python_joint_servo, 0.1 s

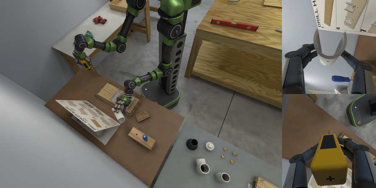R joints -12 37 97 -22 -99 -156, 664 -140 1093, -1 0 -100, -92 39 1, 35, tips 0 -26 144, 12 26 146, -12 27 146. L joints 3 -3 111 -39 -63 33, 613 392 1033, 79 60 13, -1 22 -98, 54, tips 0 35 145, 12 -36 147, -12 -36 147. Torso joints 642. Base. Camera 565 839 1907, -16 -49 -86, -87 49 -11
right.servo_j([-0.206, 0.650, 1.689, -0.382, -1.735, -2.715])
right.gripper.move(0.035)
right.move_thumb(0.000, -0.026, 0.144)
right.move_index(0.012, 0.026, 0.146)
right.move_middle(-0.012, 0.027, 0.146)
left.servo_j([0.061, -0.055, 1.932, -0.680, -1.104, 0.578])
left.gripper.move(0.054)
left.move_thumb(0.000, 0.035, 0.145)
left.move_index(0.012, -0.036, 0.147)
left.move_middle(-0.012, -0.036, 0.147)
torso.move(0.642)
base.move(0.000, 0.000, 0.000)

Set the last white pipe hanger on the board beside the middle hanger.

right.servo_j([-0.206, 0.651, 1.691, -0.382, -1.737, -2.716])
right.gripper.move(0.020)
right.move_thumb(0.000, 0.006, 0.131)
right.move_index(0.012, -0.002, 0.135)
right.move_middle(-0.012, -0.001, 0.136)
left.servo_j([-0.080, -0.081, 1.948, -0.700, -1.073, 0.981])
left.gripper.move(0.040)
left.move_thumb(0.000, 0.024, 0.143)
left.move_index(0.012, -0.025, 0.145)
left.move_middle(-0.012, -0.025, 0.145)
